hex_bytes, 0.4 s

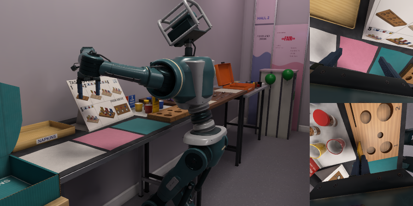R 8 302 1703, 0 100 -1, 81 0 -58, 3. L -332 220 1348, 0 100 0, 52 0 86, 110. Base. Camera 1263, 0 19 98, 100 0 0

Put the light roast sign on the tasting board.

7F780583E800800800F7C800800800800800800000800800800
